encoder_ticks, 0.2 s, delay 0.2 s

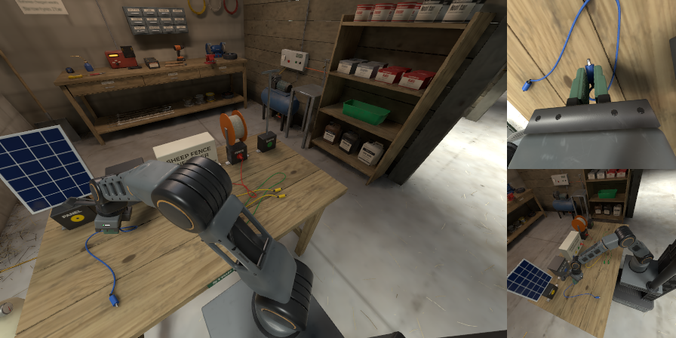R joints -33 30 88 23 45 -53, 502 350 89, 13 40 -91, 95 -30 0, 12. Torso joints 386. Base. Camera 10 121 601, 63 -41 -66, -55 -84 0
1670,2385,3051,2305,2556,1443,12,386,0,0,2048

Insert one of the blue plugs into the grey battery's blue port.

1655,2406,3007,2120,2500,1900,0,386,0,0,2048
